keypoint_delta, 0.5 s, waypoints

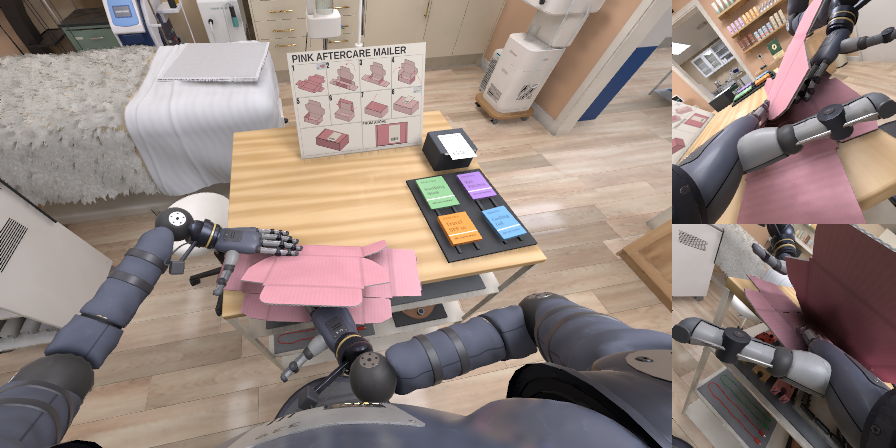R -36 644 172, -17 97 19, -46 -24 86, 96, tips 122 1 32, 29 146 92, 9 159 94, -16 150 91, -40 125 83. L -184 618 316, 31 95 -10, -95 29 -13, 96, tips 122 -1 31, 28 -150 88, 4 -153 102, -18 -145 98, -39 -125 82. Base. Head -8 54. Camera 1481, 0 81 59, 100 0 0

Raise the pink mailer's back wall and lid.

R498513504513494481507514482t500499500i498496506m486488513r493489513l498499502 L508510497481496502486511496t500500500i503510512m501506506r500500500l500500500 B500500500
